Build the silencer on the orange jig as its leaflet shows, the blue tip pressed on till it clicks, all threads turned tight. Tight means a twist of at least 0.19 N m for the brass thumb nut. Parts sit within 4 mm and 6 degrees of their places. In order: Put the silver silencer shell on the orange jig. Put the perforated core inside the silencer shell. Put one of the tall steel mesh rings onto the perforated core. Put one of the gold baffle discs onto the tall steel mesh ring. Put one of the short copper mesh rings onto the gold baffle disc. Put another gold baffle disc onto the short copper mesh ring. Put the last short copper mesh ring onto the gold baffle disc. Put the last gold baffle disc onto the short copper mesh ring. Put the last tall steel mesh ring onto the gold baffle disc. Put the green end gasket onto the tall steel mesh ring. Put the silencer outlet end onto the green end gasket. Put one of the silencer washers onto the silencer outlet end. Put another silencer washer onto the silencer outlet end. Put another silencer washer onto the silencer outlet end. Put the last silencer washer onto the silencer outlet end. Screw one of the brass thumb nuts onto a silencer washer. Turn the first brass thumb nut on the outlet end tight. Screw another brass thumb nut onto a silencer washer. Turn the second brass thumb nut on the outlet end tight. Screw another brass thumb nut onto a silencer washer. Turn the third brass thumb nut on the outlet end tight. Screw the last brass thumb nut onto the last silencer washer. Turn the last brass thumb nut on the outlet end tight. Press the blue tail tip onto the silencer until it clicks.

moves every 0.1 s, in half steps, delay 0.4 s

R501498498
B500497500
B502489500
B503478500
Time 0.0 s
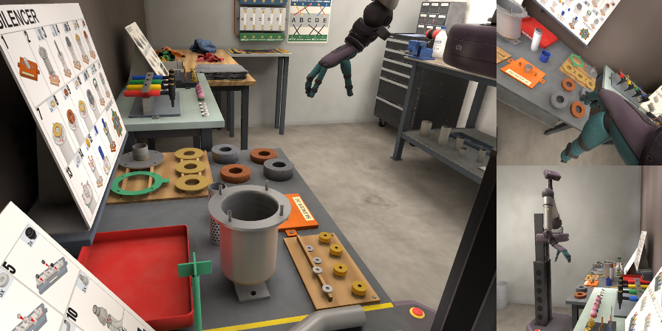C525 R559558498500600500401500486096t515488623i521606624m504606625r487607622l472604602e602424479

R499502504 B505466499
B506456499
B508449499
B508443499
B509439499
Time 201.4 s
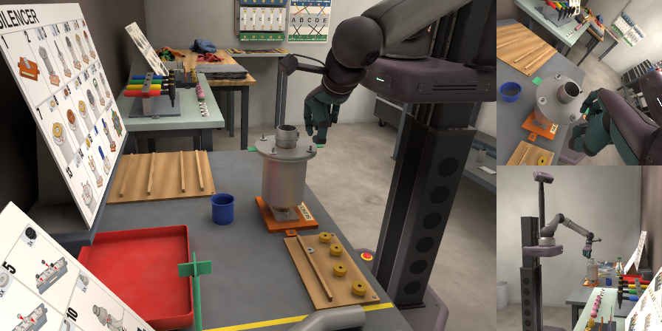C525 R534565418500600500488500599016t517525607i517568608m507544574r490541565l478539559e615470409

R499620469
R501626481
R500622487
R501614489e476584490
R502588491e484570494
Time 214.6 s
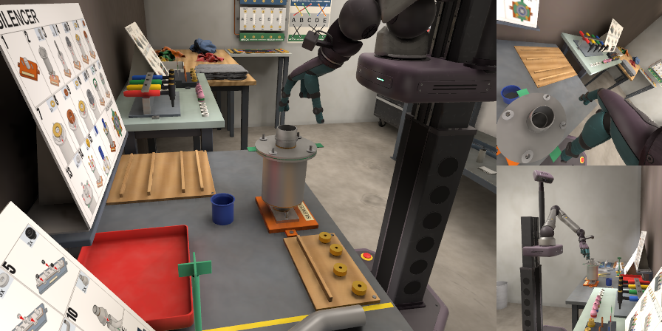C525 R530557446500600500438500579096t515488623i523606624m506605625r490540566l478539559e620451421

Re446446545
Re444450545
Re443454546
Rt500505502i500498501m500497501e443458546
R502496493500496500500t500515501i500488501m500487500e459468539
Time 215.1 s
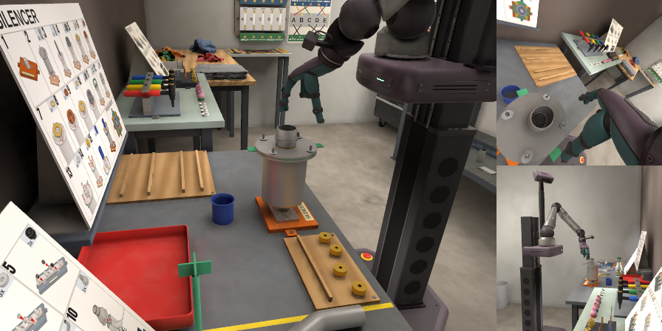C525 R530557446500600500438500579096t515488623i524606624m506606625r490540566l478539559e613444426

R505490480500490500500t500514501e484478530
R511482457500480500500i500489500m500489500e511482524
R518474434500470500500i500490499m500488500e521480529
R523470414498460501500i500489500m500488500e523480531
R526472403498454501500t500502498i500488500m500488500e524484526
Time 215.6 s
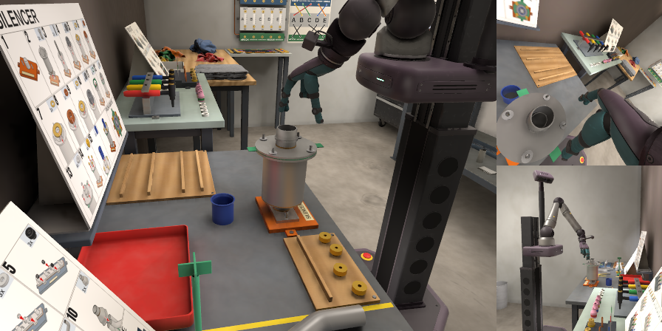C525 R530557446500600500438500578094t515493624i524601626m506602626r490540566l478539559e602435435

R527484399500452500500t500509499i500487500m500488500e522494510
R526498395500452500500t500511500i500490500m500493500
R526524397500452500500t500512500i500495500m500495500
R525552399498454501500t500506500i501500500m500499500
R525578401498454501500i500497500m500496500
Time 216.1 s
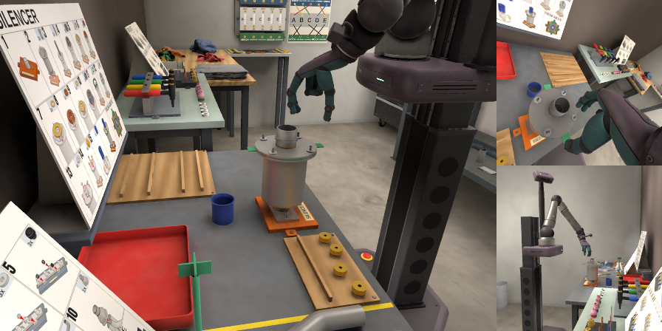C525 R534553432500600500423500563063t515504624i524582625m506582625r490540566l478539559e605431441

R524592403498456501500t500504500i500499500m500498500
R523598406500456500500t500504500
R523602406500456500500i500499500m500498500
R523602406500456500500t500501500i500501500m501500500
R525602405498456499500t500501500i500501500m500501500
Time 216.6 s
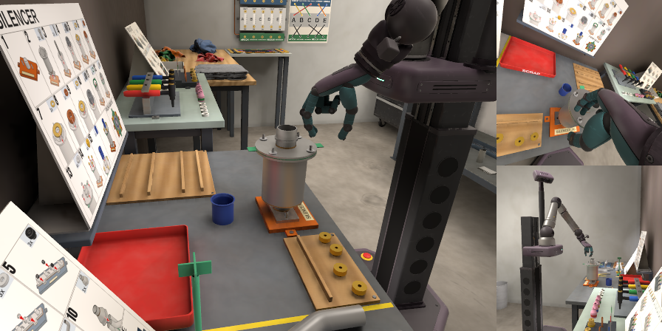C525 R539559410500600500406500533041t515517624i524573625m506573625r490540566l478539559e609436434

R525600405498454499500i500501500m500501500
R524600403498454499500
R523598406498456501500
R523596408498458501500
R519580424498464501500
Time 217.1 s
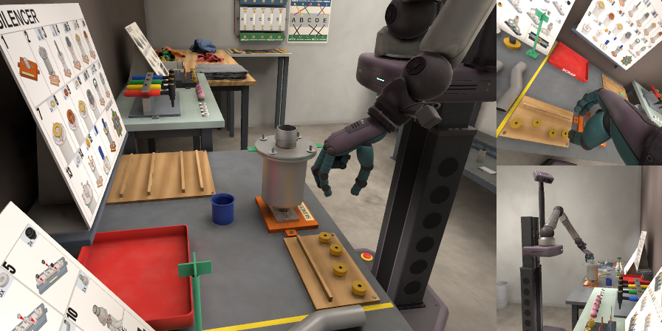C525 R544580390500600500400500502036t515521624i524572625m507571625r490540566l478539559e614455417

R515558444498474501500
R509534466498484501500
hold
hold
hold
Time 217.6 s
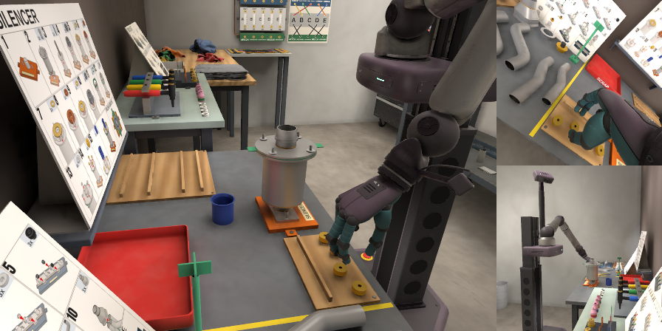C525 R549600370501600500404501471036t515521624i524572625m506572625r490540566l478539559e618476407

R499498502500500500500
hold
hold
hold
hold
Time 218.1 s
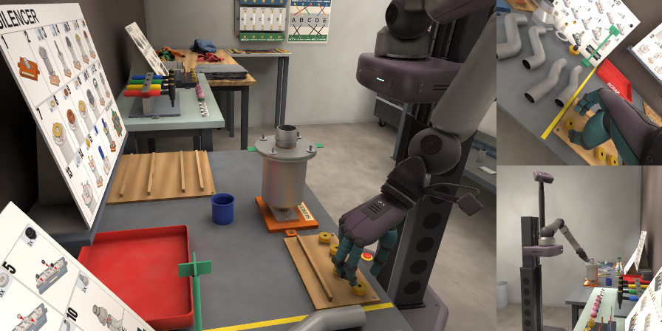C525 R550605365500600499407500464036t515521624i524572625m506572625r490540566l478539559e619481406

R501510502
R499520502
R499532502
R499534502
R501532502
R501526502
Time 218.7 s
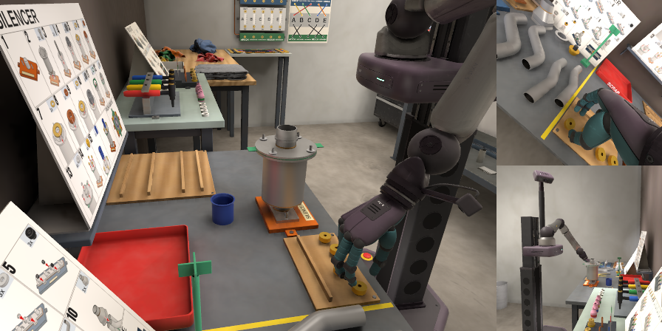C525 R550606366500600500407500465036t515521624i524572625m506572625r490540566l478539559e618482406

R501516502
hold
hold
hold
Rt500505500i500495500m500495500
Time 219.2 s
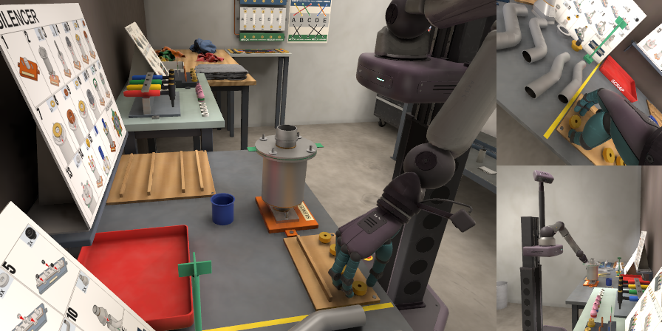C525 R550612366500600500407500465036t515521624i524572625m506572625r490540566l478539559e619488404

hold
Rt500505500i500495500m500495500
Rt500504500i500495500m500495500
Rt500504500i500495500m500495500
Rt500504500i500495500m500495500
Rt500499500i500499500m500494500
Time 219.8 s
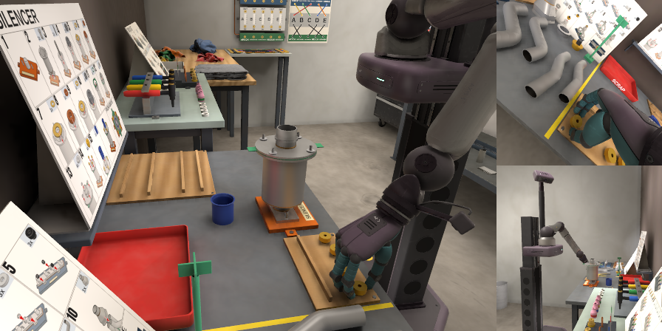C525 R550613366500600500407500465027t515525624i524568625m506568625r490540566l478539559e619489404

Rt500505499i499498499m500498499
Rt501511497i499496499m500497498r500501498l501500498
Rt500512497i499496499r500500497
Rr500500497l501500497
Ri499493498m500495498r500500497
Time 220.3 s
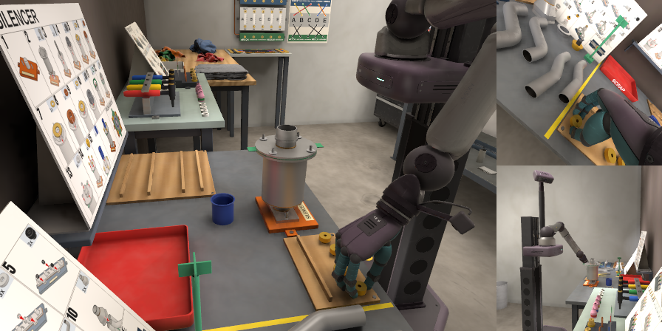C525 R550613366500600500407500465021t515527625i524563626m506562626r490540566l478539559e619489404

Rt501510498r500500497l501500498
Rr500500497l500500498
Rt501511497m499494498r500500497l500500498
Rt501512497l500500498
Rr500501497l500501498
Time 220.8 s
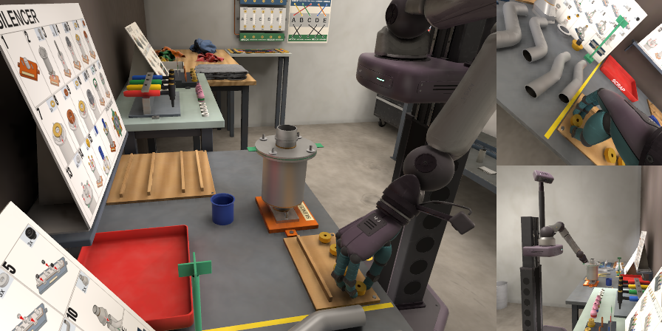C525 R550613366500600500407500465019t515529624i524563626m507563625r490540562l479539556e619489404

R501490504l500501498
R499476504t501513497
R492450517500496500500i499493498r499501499l500501499
R483422534500492500500t501513496l500501499
R471402556500488500500
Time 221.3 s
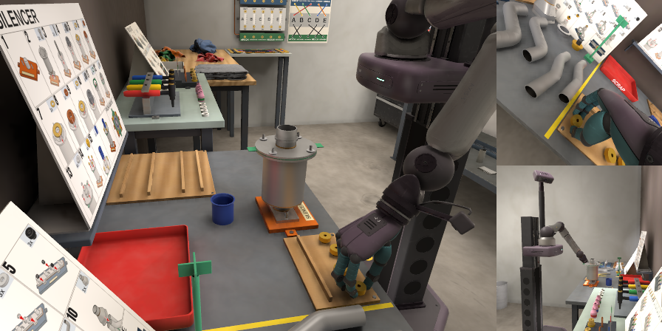C525 R550613366500600500407500465018t515529624i524563625m506562625r491540558l479540553e619489404

R462396576500482500500m500494497r500502499e514428525
R455400588500480500500t501514496i499492498m500493497
R451402597500478500500
R449404598500478500500
R449402598500478500500e485446521
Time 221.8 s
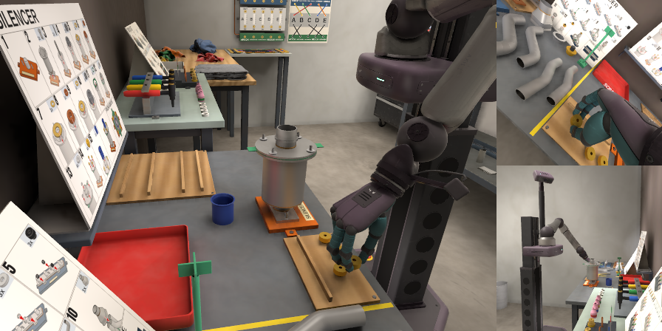C525 R546600371500600500408500460018t515529624i524563625m506562625r490541556l478541551e620480406

R449402598500478500500e473442522
R450402600500478500500e462438526
R450404600500478500500e450432529
R449404598500478500500e441428534
R448408601500478500500e436430537
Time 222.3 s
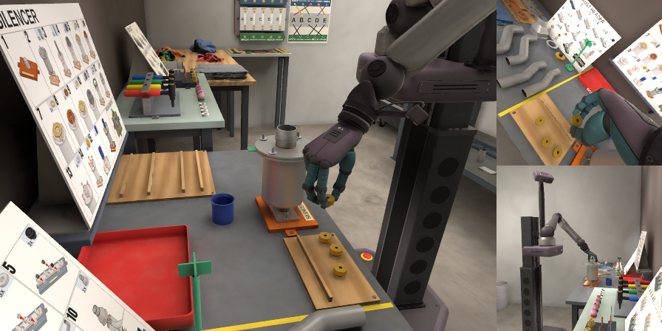C525 R536579391500600500416500446018t515529624i524563626m506562625r490543556l478541551e621468411

R447414605500476500500e428438538
R443430612499476498500e411452532
R439450620499474498500e392472523
R437478620502472499500e373494514
R438506618500472500500e358518506
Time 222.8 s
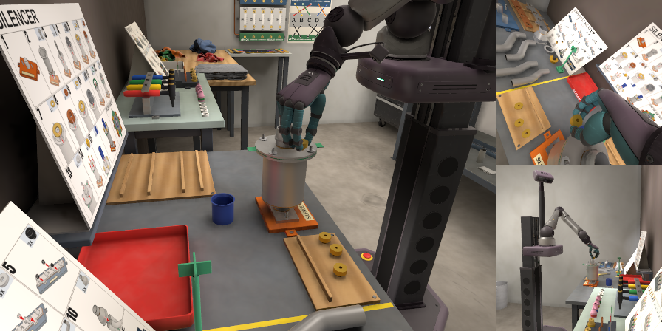C525 R525559411500600500426500433018t515529624i524563626m506562625r490543556l478541551e612454417

R451528597500478500500
R469540565500486500500
R485536534
hold
hold
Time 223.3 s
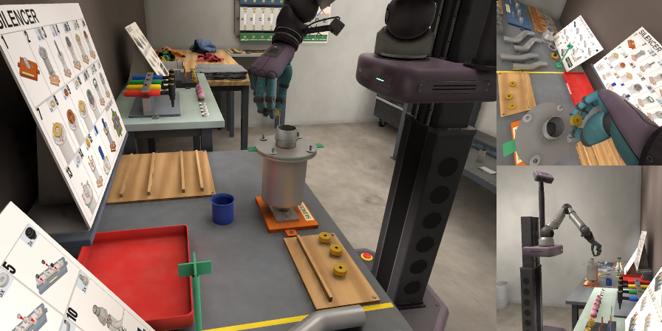C525 R512553435500600500440500420018t515529624i524563626m506562625r490543556l478541551e589449422

R501502504
hold
hold
hold
hold
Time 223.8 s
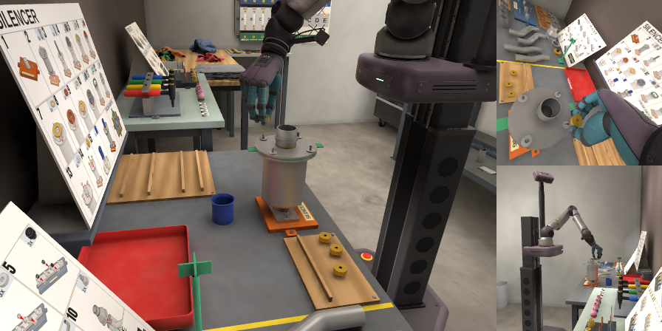C525 R509558441500600500444500417018t515529624i524563626m506562625r490543556l478541551e575454421

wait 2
R504508501
R505518503
R505524503
R503524503
R502520501
R502516501
R501512502
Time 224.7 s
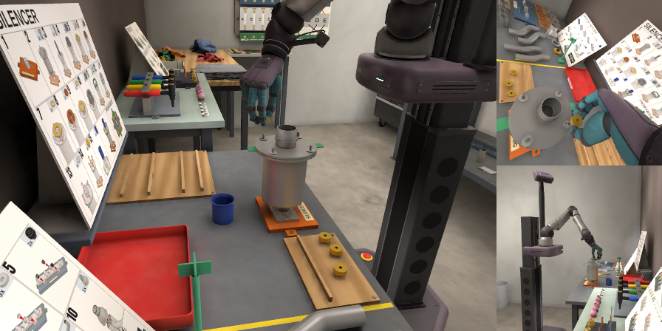C525 R509560441501600500444500417018t515529624i524563626m506562625r490543556l478541551e575455421

R501508504
R501508504
R502508501
R502508501
R502508501
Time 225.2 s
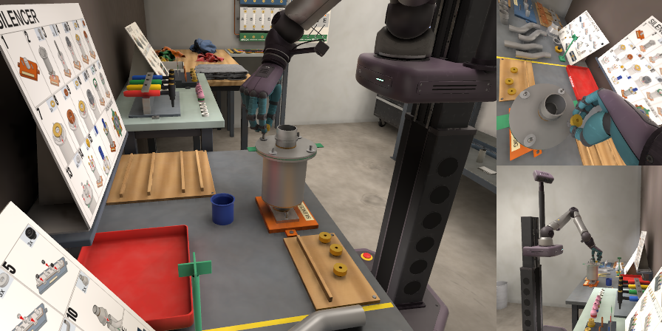C525 R509564441500600500443500418018t515529624i524563626m506562625r490543556l478541551e572458420

hold
hold
R503500503
hold
hold
